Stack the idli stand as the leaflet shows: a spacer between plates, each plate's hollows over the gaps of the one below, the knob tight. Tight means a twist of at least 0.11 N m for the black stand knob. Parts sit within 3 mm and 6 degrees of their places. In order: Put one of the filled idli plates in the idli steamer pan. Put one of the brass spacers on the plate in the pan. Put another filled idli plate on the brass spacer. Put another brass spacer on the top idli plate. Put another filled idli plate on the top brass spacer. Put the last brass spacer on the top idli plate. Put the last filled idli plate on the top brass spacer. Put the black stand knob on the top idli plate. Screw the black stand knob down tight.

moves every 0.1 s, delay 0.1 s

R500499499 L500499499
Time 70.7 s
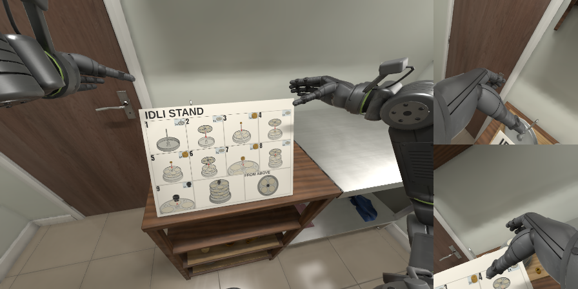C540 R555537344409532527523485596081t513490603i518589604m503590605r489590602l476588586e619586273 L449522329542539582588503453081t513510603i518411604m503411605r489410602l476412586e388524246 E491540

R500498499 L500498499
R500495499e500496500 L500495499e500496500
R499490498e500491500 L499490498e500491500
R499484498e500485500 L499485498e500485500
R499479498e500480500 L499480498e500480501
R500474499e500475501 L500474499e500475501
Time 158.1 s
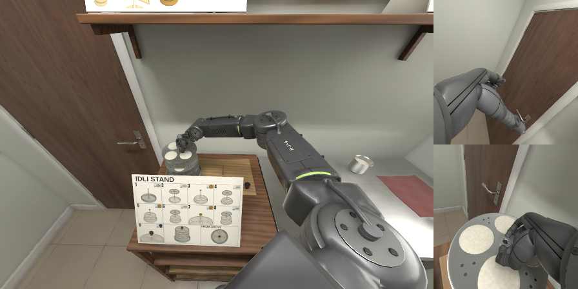C541 R454627383469592478443500582009t514524591i515553592m506538553r491536547l482535543e544564337 L410522293502540592600503496081t513510603i518411604m503411605r489410602l476412586e392523191 E465540

R501523498
R501517498
R501510498
hold
hold
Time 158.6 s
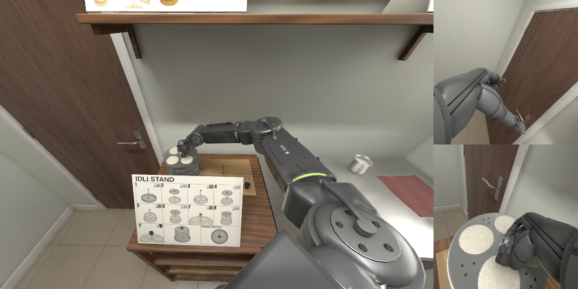C541 R454635383469592478443500582009t514524591i515553592m506538553r491536547l482535543e542568337 L410522293502540592600503496081t513510603i518411604m503411605r489410602l476412586e392523191 E465540

hold
Rt503512494
hold
Rt501506498i501494497
R500499498t499500500i500500501
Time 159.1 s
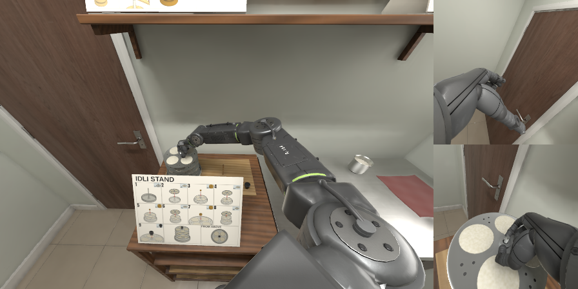C541 R454636383469592478443500582009t515524591i515553592m506538553r491536547l482535543e542569337 L410522293502540592600503496081t513510603i518411604m503411605r489410602l476412586e392523192 E465540

Rt499499500i500501500
R500498498t500498500i500502500
R505492502t500497500i500502499
R514483507t500497500i500503500
R526478510501497500500t499495500i499505500m500500501r500500501l500500501e520490501
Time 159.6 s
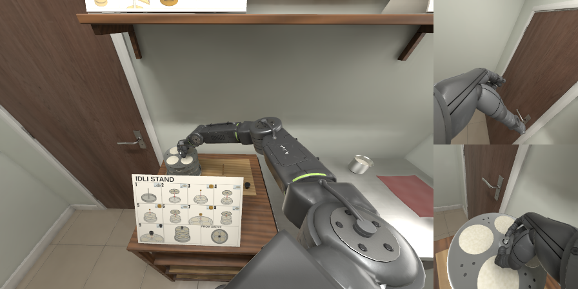C541 R455635383469592478443500582013t514521591i515555592m506538553r491536547l482535543e542568337 L410522293502540592600503496081t513510603i518411604m503411605r489410602l476412586e392523192 E465540

R538481507503492499500t499498500m500499504r500499503l500500502
R545487500504486499500m500500505r501497504l500499502
R547492493505482498500m500500505r500499505l501498504
R547495487506479498500m500500505l500499503
R546497485507477498500r500499503l500500503
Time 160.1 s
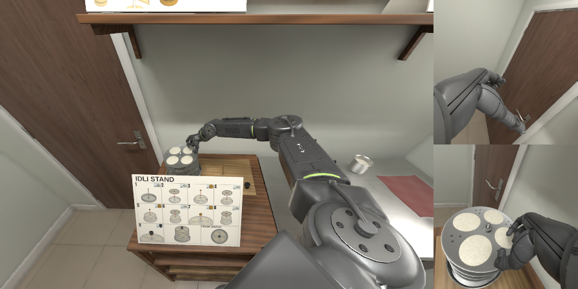C541 R470629385473594479431497573018t514518591i514560592m506537559r492534552l482533546e555566337 L410522293502540592600503496081t513510603i518411604m503411605r489410602l476412586e392523191 E465540

R546498483507476498500m499499503r500500502l500500502
R546498483507476498500r500500502
R546498483507476497500m500500501
R547498483506477497500r500500501l501500501
R547498483506477497500
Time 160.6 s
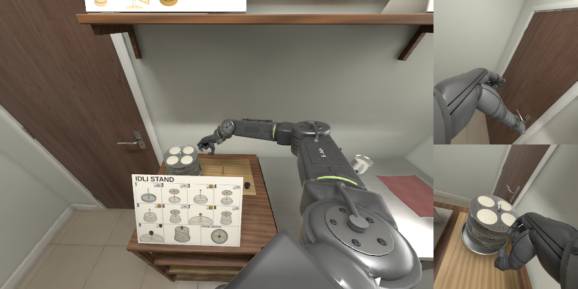C541 R489628379483597482412493546017t513518591i514560592m505537562r492534555l482533549e572568332 L410522293502540592600503496081t513510603i518411604m503411605r489410602l476412586e392523192 E465540

R546498483506477498500
R546498483506476498500e524494488
R546500483506476497500
R545502484506476497500
R544506484506476497500
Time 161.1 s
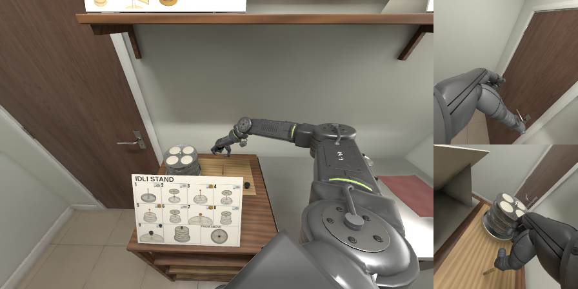C541 R509628374492599487401494515017t513518591i514560592m505537562r492534555l482533550e583566327 L410522293502540592600503496081t513510603i518411604m503411605r489410602l476412586e391523192 E465540

R545512484506478498500
R548518484506480498500
R551527484505482498500
R552535485504484498500
R551541486504485498500
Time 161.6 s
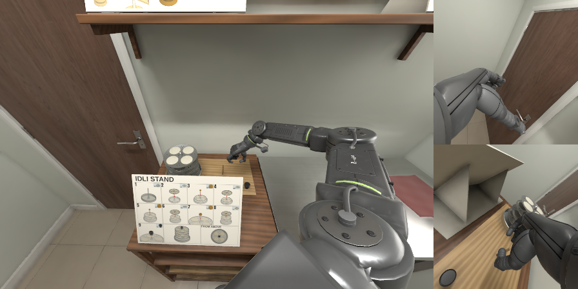C541 R528635369497600494401496485017t513518591i514560592m505537562r492534555l482533550e592566322 L410522293502540592600503496081t513510603i518411604m503411605r489410602l476412586e391523192 E465540

R549545487504486498500
R544543489504487498500
R537536490503490498500
R526525492503493498500
R514513495502496499500
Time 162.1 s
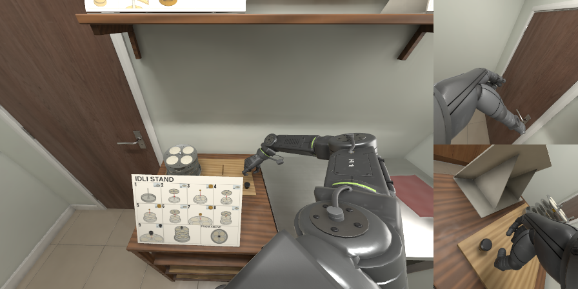C541 R546652365499600499405499468017t513518591i514560592m505537562r492534555l482533550e594569319 L409522294502540592600503496081t513510603i518411604m503411605r489410602l476412586e391523192 E465540

R506505497
hold
hold
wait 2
Rt501498503i500504504m500500503
Rt501491510i501513511m499503518
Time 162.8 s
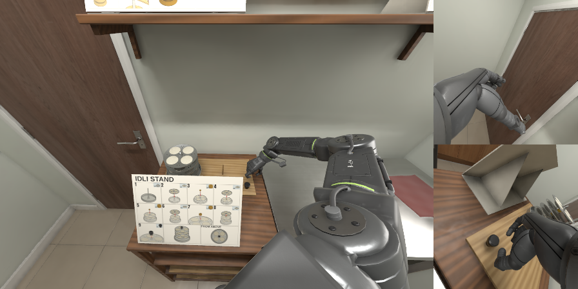C541 R549654364500600500406500465018t513518591i514560592m505537563r492534555l482533550e594569319 L409522294502540592600503496081t513510603i518411604m503411605r489410602l476412586e391523192 E465540

Rt501480513i502522512m498521536
Rt501476509i505521507m499541536
Rt499482502i505514501m501548522
Rt498491499m502530506
Rt498496499i502503500m501516501
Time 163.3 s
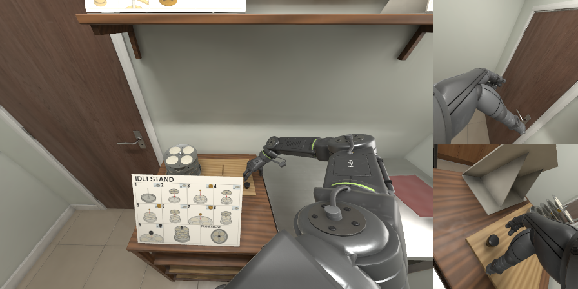C541 R549654364500600500406500466079t514493604i519587604m504580605r492534555l482533550e594569319 L409522294502540592600503496081t513510603i518411604m503411605r489410602l476412586e391523192 E465540

Rm500506500
Rm500503500
R499500498t500505501i500495501m500499499
R495506496t500512501i500490501m500493500
R489514494t500516501i500486501m500488500
